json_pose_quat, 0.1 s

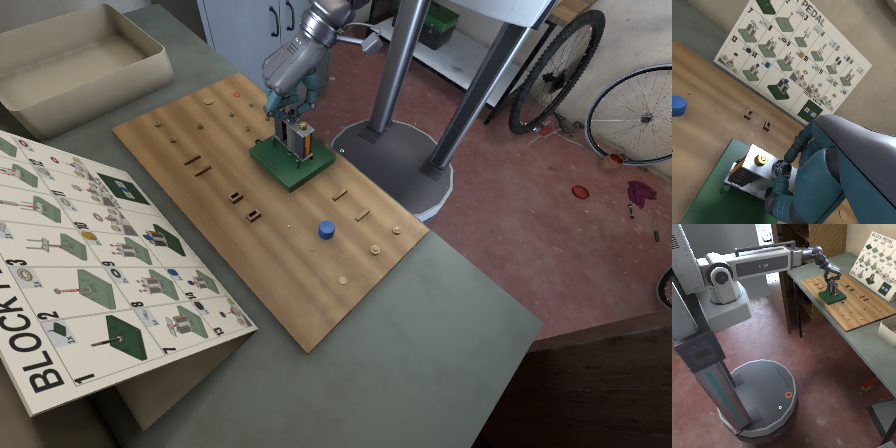R 663 -43 929, -1 0 -100, 94 -33 -1, 4, tips 17 31 104, 18 64 105, 7 36 84, -8 30 77, -18 32 68. Base. Camera 1009 247 1325, -46 -21 -86, -57 81 11
{"arm": {"position": [0.663, -0.043, 0.929], "rotation": [0.003, -0.817, -0.577, 0.004], "gripper": 0.004, "thumb": [0.017, 0.031, 0.104], "index": [0.018, 0.064, 0.105], "middle": [0.007, 0.036, 0.084], "ring": [-0.008, 0.030, 0.077], "little": [-0.018, 0.032, 0.068]}, "base": [0.000, 0.000, 0.000]}

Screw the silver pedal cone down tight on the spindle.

{"arm": {"position": [0.665, -0.045, 0.930], "rotation": [-0.002, -0.731, -0.682, -0.005], "gripper": 0.003, "middle": [0.007, 0.036, 0.086], "ring": [-0.009, 0.032, 0.078], "little": [-0.018, 0.032, 0.071]}}
